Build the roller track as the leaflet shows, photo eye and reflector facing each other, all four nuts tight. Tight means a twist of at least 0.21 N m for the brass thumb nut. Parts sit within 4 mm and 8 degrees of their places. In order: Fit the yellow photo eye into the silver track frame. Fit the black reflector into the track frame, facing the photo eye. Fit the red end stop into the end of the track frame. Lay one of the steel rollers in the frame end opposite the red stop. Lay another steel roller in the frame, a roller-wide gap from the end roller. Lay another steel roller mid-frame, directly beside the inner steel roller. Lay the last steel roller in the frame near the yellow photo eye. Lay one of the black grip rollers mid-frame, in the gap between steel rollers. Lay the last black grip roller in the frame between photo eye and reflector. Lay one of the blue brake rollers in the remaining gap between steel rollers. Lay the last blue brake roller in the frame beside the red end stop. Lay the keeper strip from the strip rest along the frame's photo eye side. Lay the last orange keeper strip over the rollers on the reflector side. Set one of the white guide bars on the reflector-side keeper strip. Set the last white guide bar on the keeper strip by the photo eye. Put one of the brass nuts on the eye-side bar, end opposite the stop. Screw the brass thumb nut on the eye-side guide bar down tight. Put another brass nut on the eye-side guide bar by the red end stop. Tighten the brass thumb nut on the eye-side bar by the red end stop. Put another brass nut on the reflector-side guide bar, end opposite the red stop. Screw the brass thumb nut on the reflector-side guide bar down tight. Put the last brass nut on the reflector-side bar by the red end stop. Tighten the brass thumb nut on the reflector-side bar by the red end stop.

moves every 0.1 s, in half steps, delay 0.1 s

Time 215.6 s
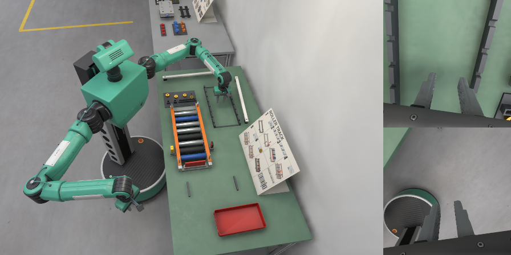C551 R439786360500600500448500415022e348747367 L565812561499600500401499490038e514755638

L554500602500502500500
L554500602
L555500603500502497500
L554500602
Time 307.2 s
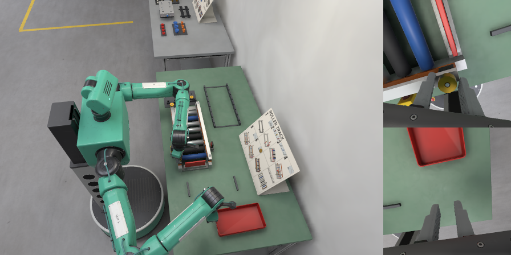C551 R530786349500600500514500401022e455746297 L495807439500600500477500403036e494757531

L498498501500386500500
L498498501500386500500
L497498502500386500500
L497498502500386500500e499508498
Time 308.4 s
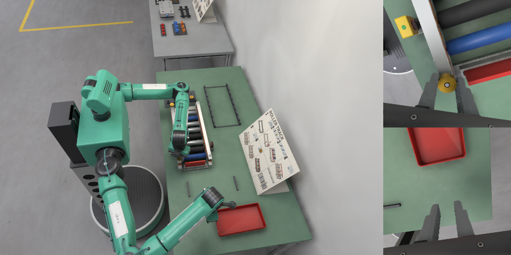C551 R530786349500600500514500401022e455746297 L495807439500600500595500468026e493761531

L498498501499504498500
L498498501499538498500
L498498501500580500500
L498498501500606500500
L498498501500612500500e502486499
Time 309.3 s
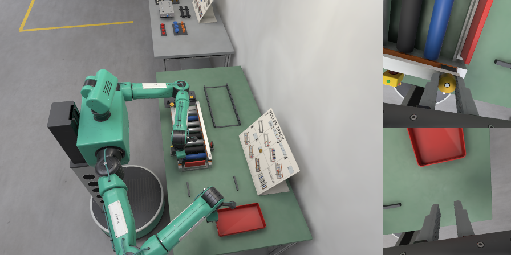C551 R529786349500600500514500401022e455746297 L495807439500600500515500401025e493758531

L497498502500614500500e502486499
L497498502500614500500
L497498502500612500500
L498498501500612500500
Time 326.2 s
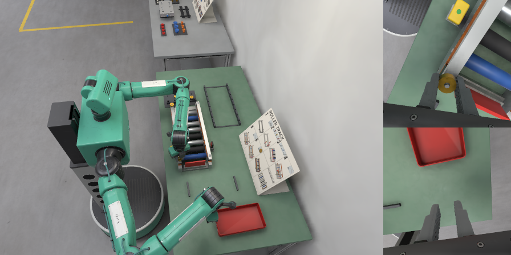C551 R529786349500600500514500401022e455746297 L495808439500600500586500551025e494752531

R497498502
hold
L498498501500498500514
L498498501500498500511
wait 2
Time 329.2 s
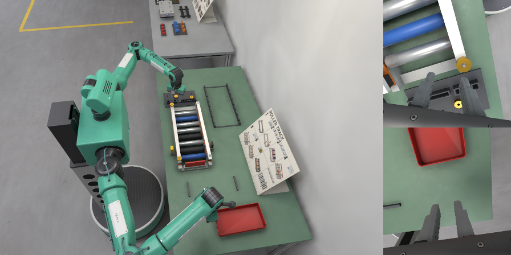C551 R529786349500600500514500401022e455746297 L487797552500600499402500521039e414747611

L492498615503430500500
L491510607502428499500
L492526597502426499500
L494552581500426500500
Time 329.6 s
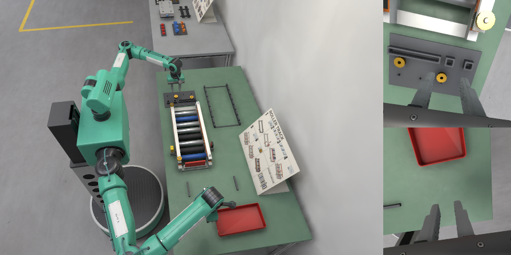C551 R529786350500600500514500401022e455746297 L485799575500600499405500469039e400748612

L495574561500426500500
L497578537501440502500
L497566517503456500500
L500538503502476499500
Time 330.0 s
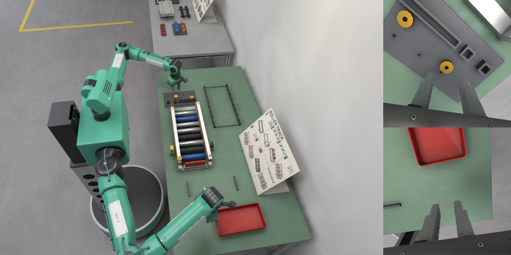C551 R529786350500600500514500401022e455746297 L485813584499600499425499434039e397750612

L497514500
hold
hold
hold
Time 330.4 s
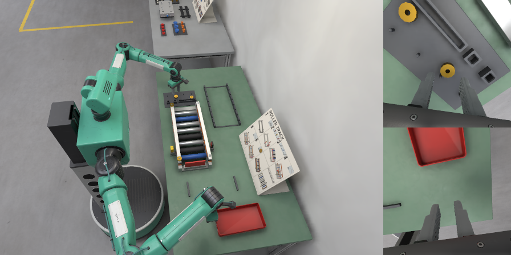C551 R529786350500600500514500401022e455746297 L485816584500600500430500429039e397751612

hold
L499498498
hold
L499498498
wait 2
L497518500
L496536498
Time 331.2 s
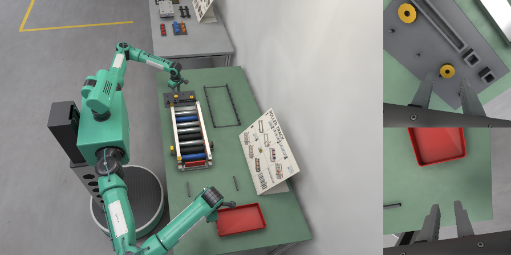C551 R529786350500600500514500401022e455746297 L485818584500600500430500429039e397751612

L496546498e508500501
L498542501
L500534500
L497528500
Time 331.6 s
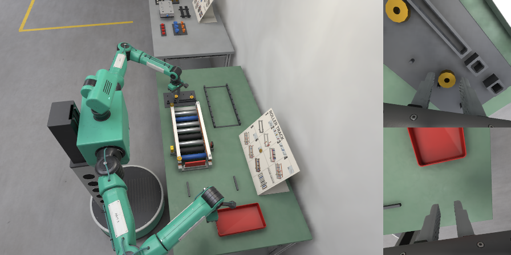C551 R529786350500600500514500401022e455746297 L485826584500600500430500429039e398751612

L497514500
hold
hold
L499498498500500500461
hold
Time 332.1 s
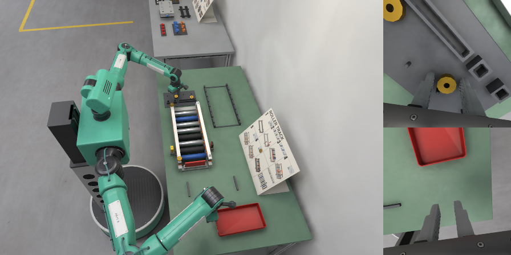C551 R529786350500600500514500401022e455746297 L484829584500600500430500429039e399752612

hold
hold
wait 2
L498480501
L500458497500496500500
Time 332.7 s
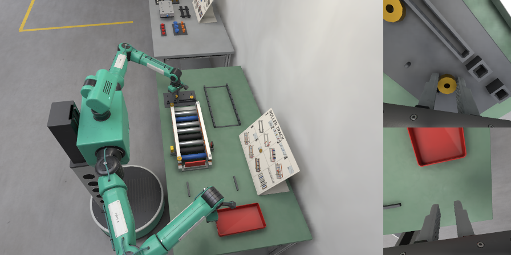C551 R529786350500600500514500401022e455746297 L484829583500600500430500429027e399752612

L513440488500480500500
L530436476500462500500
L546442464500444500500
L554454458500432500500
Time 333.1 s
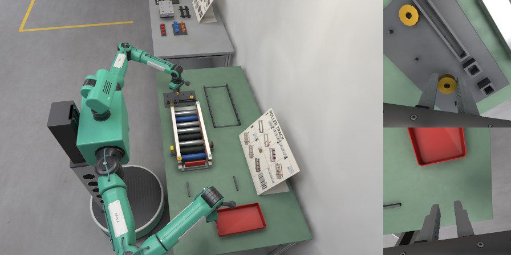C551 R529786350500600500514500401022e455746297 L489817580500600500444500417027e404751612

L556460455500428500500
L556460455500428500500e575492488
L557458456500428500500e575486485
L557458456500428500500
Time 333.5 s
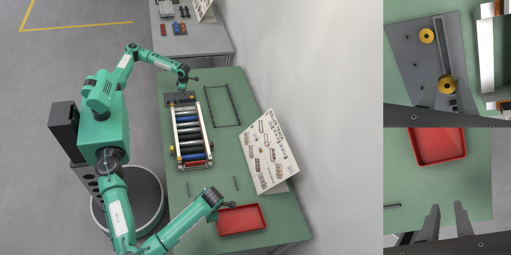C551 R529786350500600500514500401022e455746297 L501808571500600500493500400027e419749610

L556462455500428500500
L557462456500426500500
L557460456499426498500
L556460457499428498500e569484470
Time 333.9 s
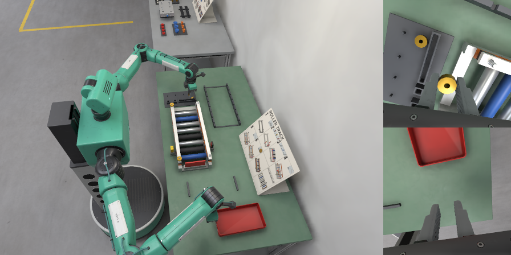C551 R529786350500600500514500401022e455746297 L512802563499600500538500407027e430748606

L549472459502428499500e567484469
Re504500502 L543484464502430499500e556490472
L528508477500442500500
L513522491499456498500
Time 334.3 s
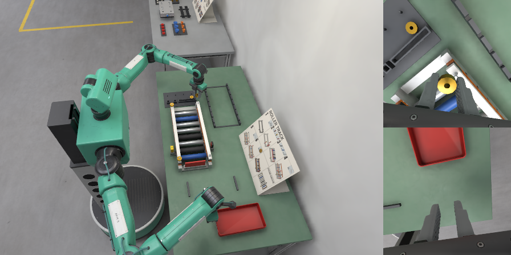C551 R529786349500600500514500401022e455746296 L524796554500600500582500443027e444746600

L503516498499476498500
L497506500
hold
hold
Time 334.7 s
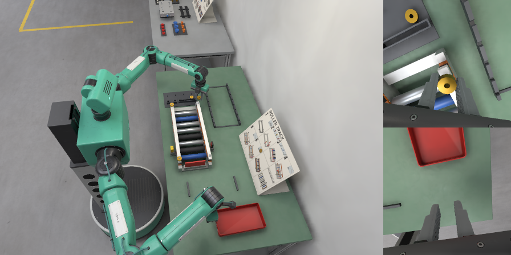C551 R529786350500600500514500401022e455746296 L525799553500600499590500456027e444747600

L494510492
L490522483
L489528485501500502500
L494524495
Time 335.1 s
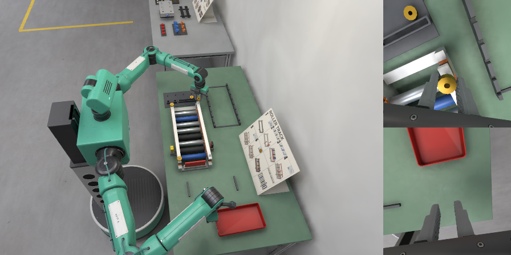C551 R529786349500600500514500401022e455746296 L524802551500600500590500455027e445748599

hold
L498504501
hold
hold
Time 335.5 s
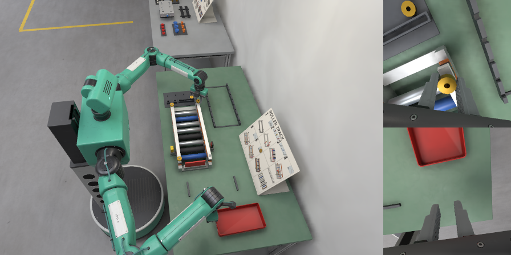C551 R529786349500600500514500401022e455746296 L524805551499600500590501456027e445749599

hold
hold
hold
L497498502
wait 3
L497506500
L499514498499508498500
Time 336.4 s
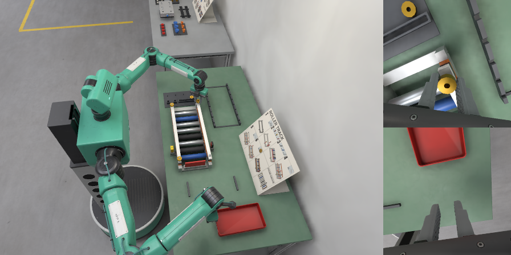C551 R529786349500600500514500401022e455746296 L524805551499600500590501456027e445749600

L499512498499546498500
L498504501500588500500e503496500
L497502500500610500500
L497502500500616500500
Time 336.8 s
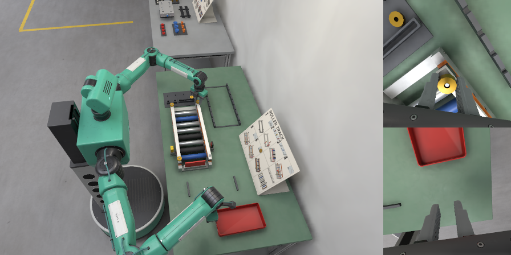C551 R529786350500600500514500401022e455747297 L524807551500600500564500423027e445749600

L497502500500616500500e502502499
L497502500500616500500
L497502500500616500500
L497502500500610500500e504498499
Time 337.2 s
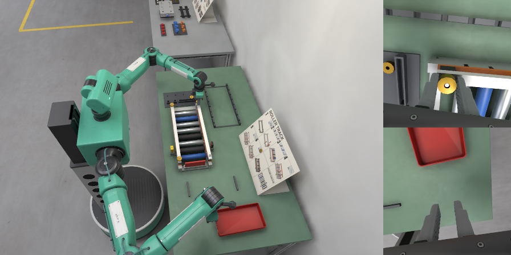C551 R529786349500600500514500401022e455746296 L524807551500600500486500401027e445750599

L497502500500584500500
L497502500500558500500
L497502502500542500500
L497502502500538500500
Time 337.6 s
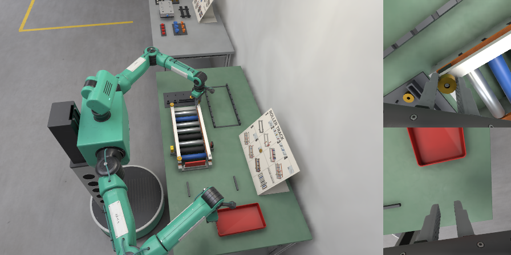C551 R529786349500600500514500401022e455747297 L524807551500600500439500421027e445749599

L497502502500538500500
L497502500500544500500
L497502500500568500500e502500499
L497502500500596500500
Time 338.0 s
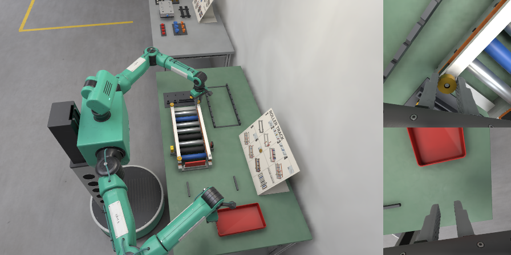C551 R529786349500600500514500401022e455747297 L524807550500600500418500442027e445750599

L496502501498612501500
L496502501498610501500e500502500
L497502502500586500500
L498502501500558500500
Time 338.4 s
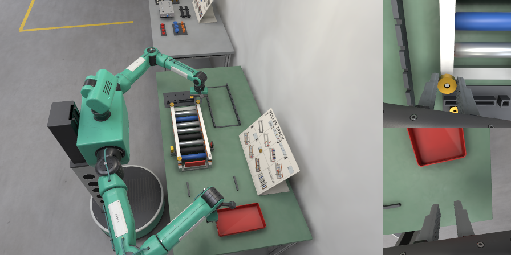C551 R529786349500600500514500401022e455746296 L524807550500600500402500520027e445749600

L498502501500542500500
L498502501500538500500
L498502501500538500500
L498502501500538500500e504494499
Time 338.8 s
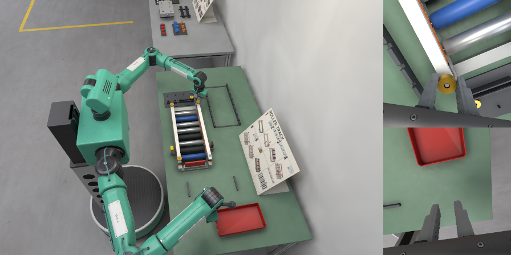C551 R529786349500600500514500401022e455746296 L524807550500600500411500546027e445750599

L498502501500538500500
L498502501500538500500
L498502501500538500500
L498502501500538500500
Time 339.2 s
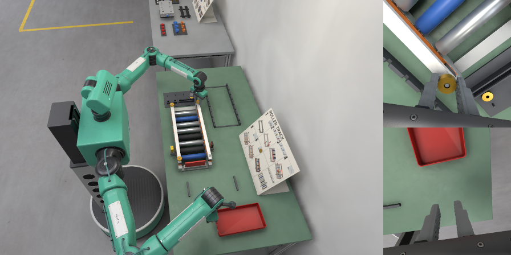C551 R529786349500600500514500401022e455747297 L524807550500600500428500569027e445749600

L498502501500538500500
L498502501500542500500
L498502501500568500500
L498502501500596500500e502500499
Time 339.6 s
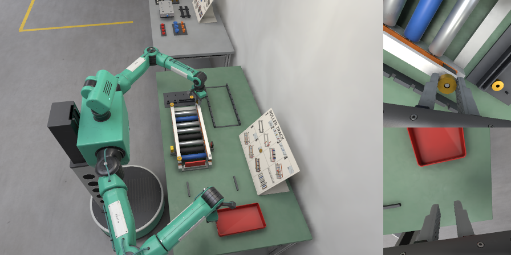C551 R529786349500600500514500401022e455747297 L524807551500600500450500587027e445749600

L498502501500612500500
L498502501500608500500
L498502501500570500500
hold
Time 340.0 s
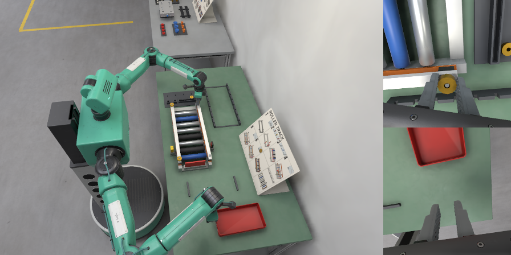C551 R529786349500600500514500401022e455746296 L524807551500600500528500596027e445750600

L497502500500504500500
hold
L498498501
hold
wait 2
